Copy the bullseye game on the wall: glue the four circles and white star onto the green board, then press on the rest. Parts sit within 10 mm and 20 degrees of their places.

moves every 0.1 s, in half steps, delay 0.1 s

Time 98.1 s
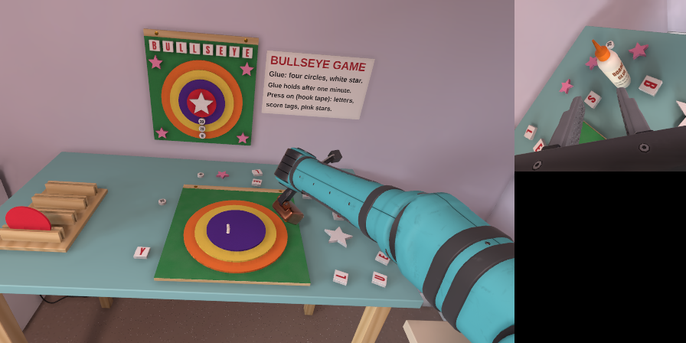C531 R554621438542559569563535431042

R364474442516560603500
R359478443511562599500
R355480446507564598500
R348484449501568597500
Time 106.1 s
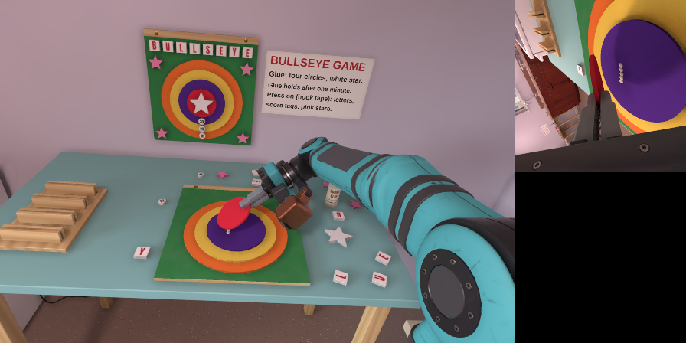C531 R501626410421557478555582515004

R499528498500502500500
R500522498
R500516498
hold
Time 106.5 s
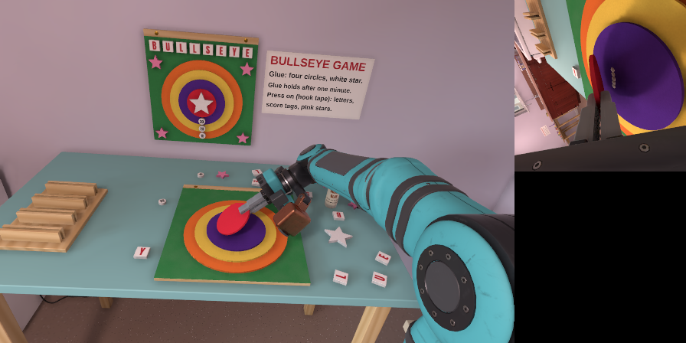C531 R501630410421557478555582515004

R500502498500500500532
hold
hold
hold
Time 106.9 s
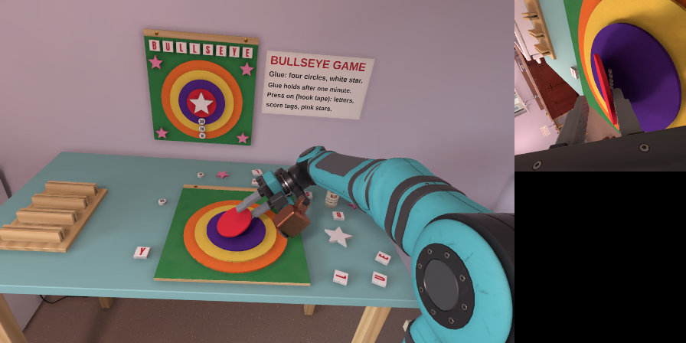C531 R501631410421557478555582515036

R502500499
R504508499
R508520500
R508526500
R510526500
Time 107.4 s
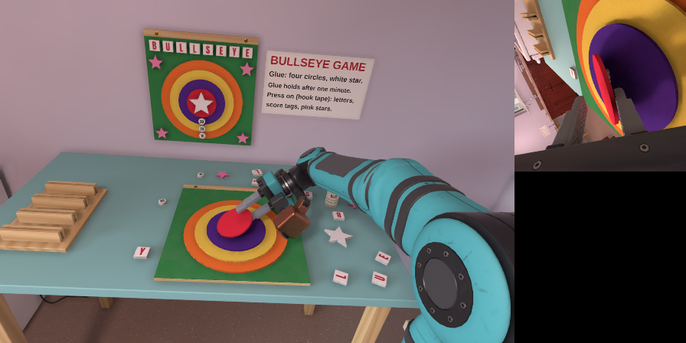C531 R501633411421557478555582515036

R514518501
R522508503
R532502506
R537498507
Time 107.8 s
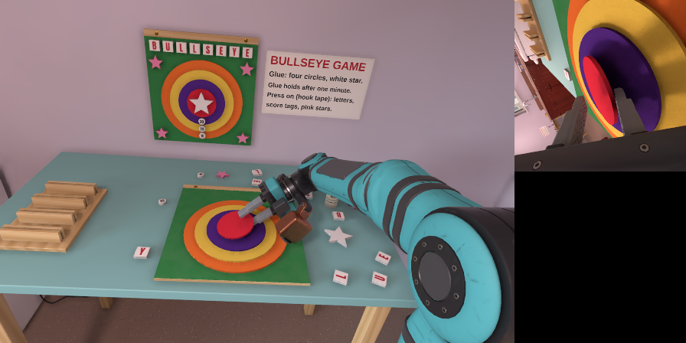C531 R503637411421557478555582515036

R539498507
R535498507
R526498504
hold
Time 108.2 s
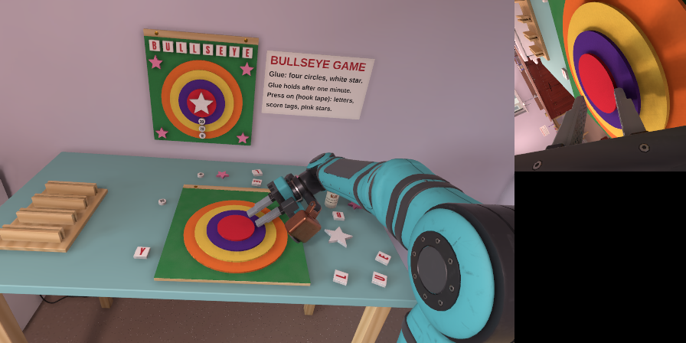C531 R509637413421557478555582515036

hold
hold
R506482499502500500500
R516464504506500501532
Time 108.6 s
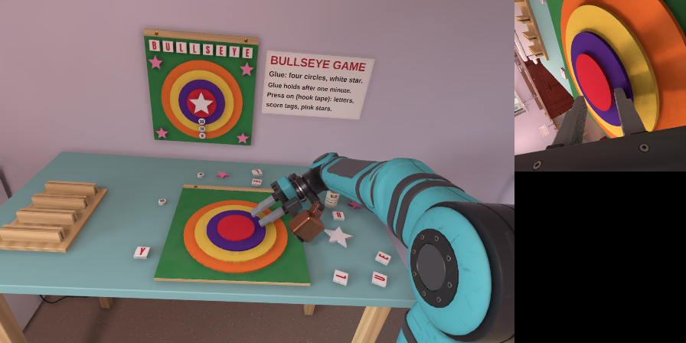C531 R511637413421557478555582515036

R543438510519498505500
R574424518539496509500
R613424525565494514500
R643434529589492513500
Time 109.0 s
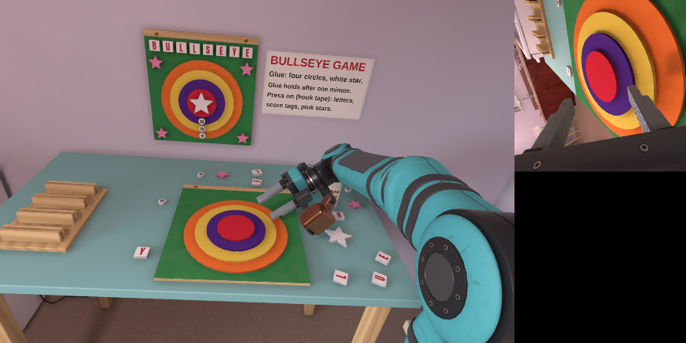C531 R519627415419557485553581526068

R664448527605492507500
R672460527612492498500
R674472538608494489500
R670484554597496482500
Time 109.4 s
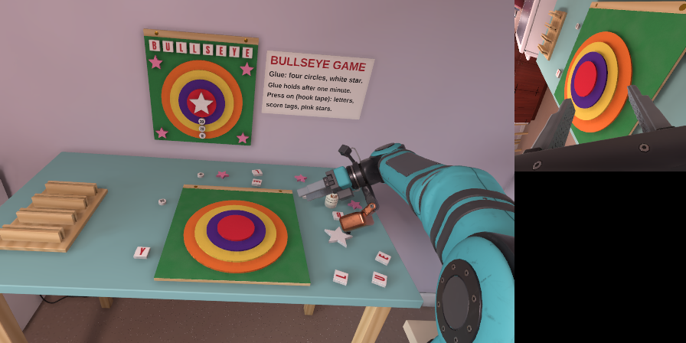C531 R545619420417554513547555569068

R662496578579498480500
R650506596562498480500
R623518610545500482500
R595526608534500486500
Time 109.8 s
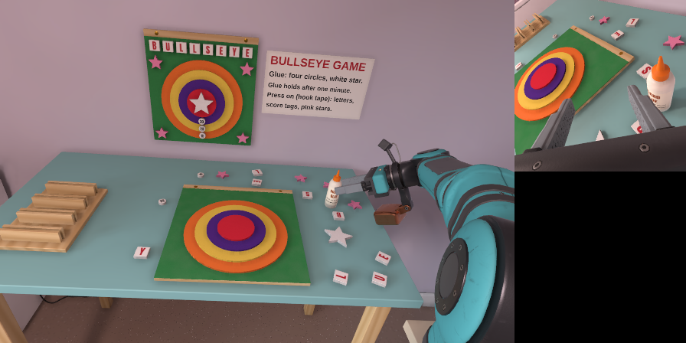C531 R571618433422551535548515586068

R551530588523502489500
R516526561
R494518534507502498500
hold
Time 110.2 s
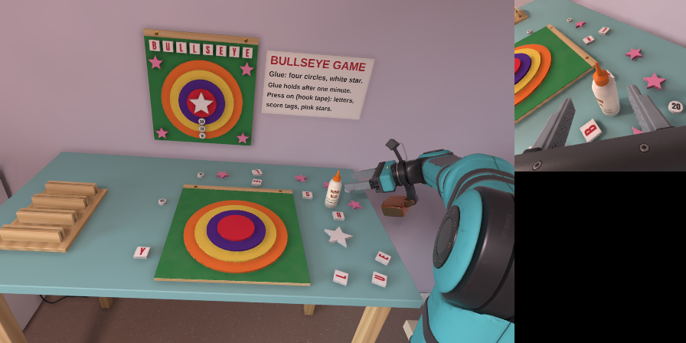C531 R580623447425551542549501587068

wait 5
R498498500
hold
hold
R489504503
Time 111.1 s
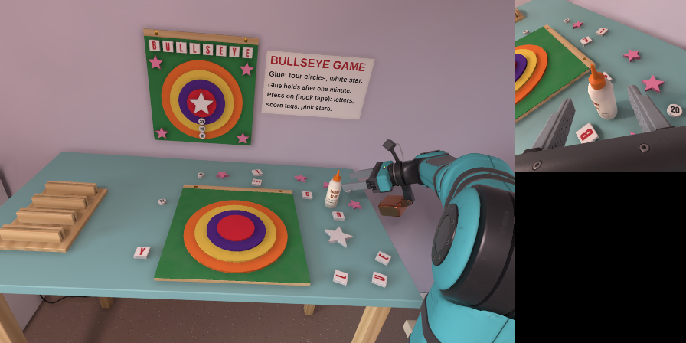C531 R579624448425551543549500587068

R480510507
R465520516
R458526521
R458524521
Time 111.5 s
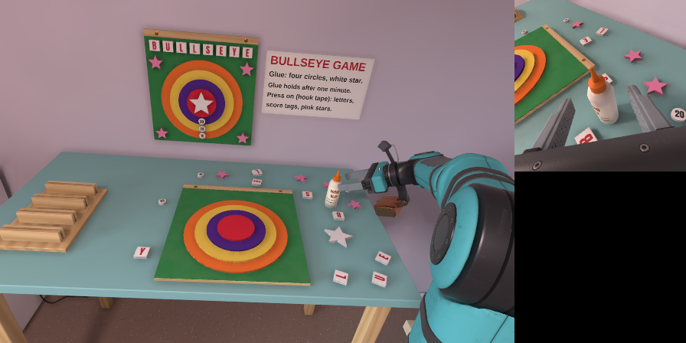C531 R576626450425551543549500587068

R468520515
R480510507
hold
hold
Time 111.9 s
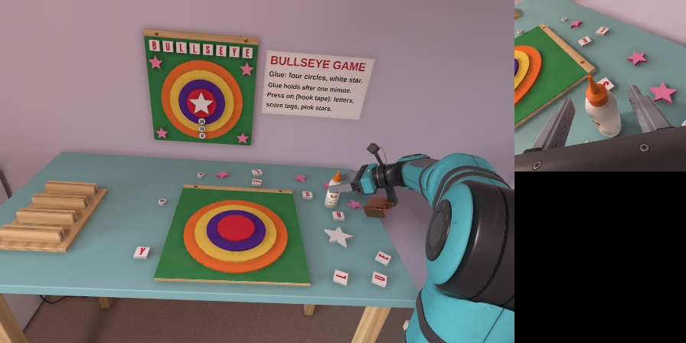C531 R571629453425551542549500587068

hold
R500498500500500498460
R500498500500500498460
R500498498500500500460
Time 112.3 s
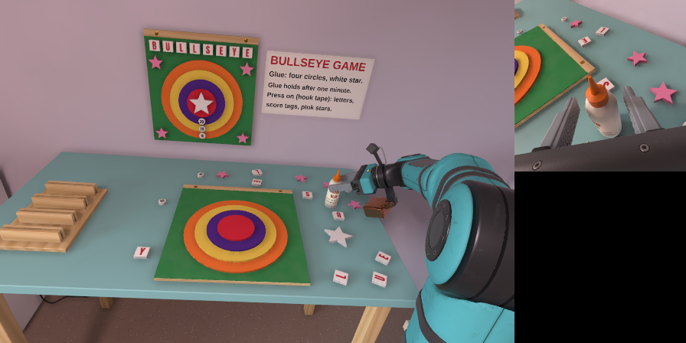C531 R570629453425551543549500587045

R499498498500500500463
hold
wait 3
R499482498
R495468495498498500500
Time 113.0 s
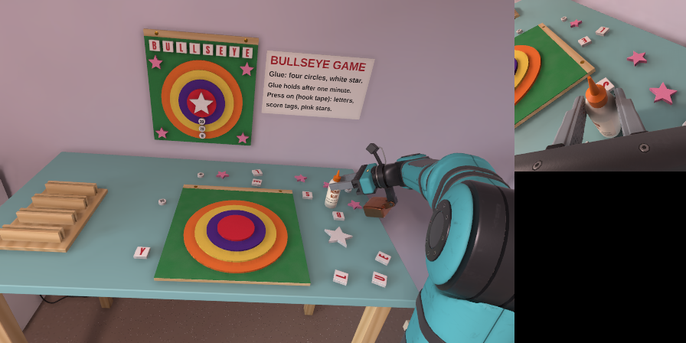C531 R570629453425551543549500587035

R481458483487488493500
R461460466473474483500
R433470445454456468500
R412484423440444452500
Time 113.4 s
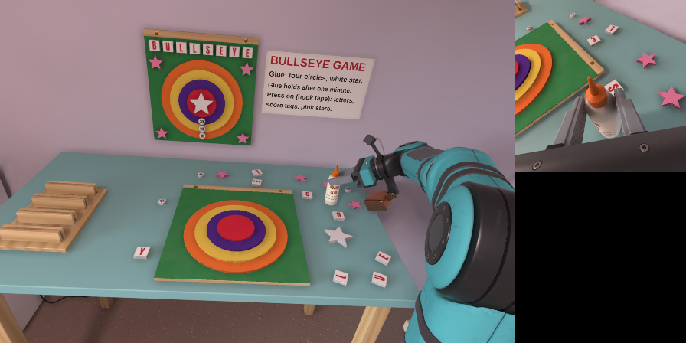C531 R567624450425558532542505590035

R402496410433440436500
R401502406434442424500
R406504411441448414500
R411506417450452408500
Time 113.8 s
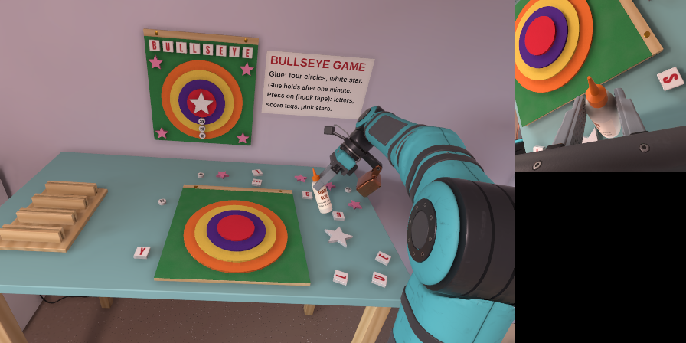C531 R551623436448584485519529594035

R416506424463458405500
R420506429476462406500
R423504434488466405500
R424504438500468405500
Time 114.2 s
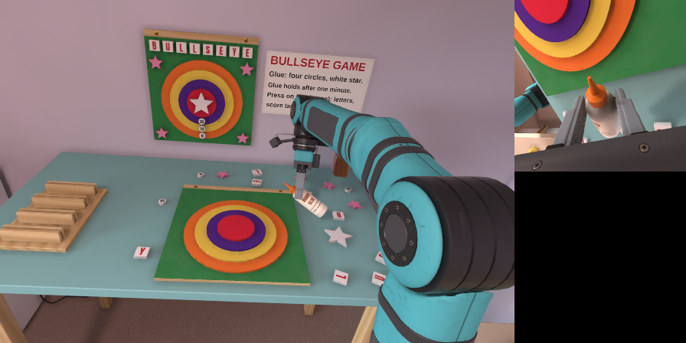C531 R538625424504592460515539591035

R423502444511468406500
R422502448523470407500
R422502450532470409500
R421506452544468414500
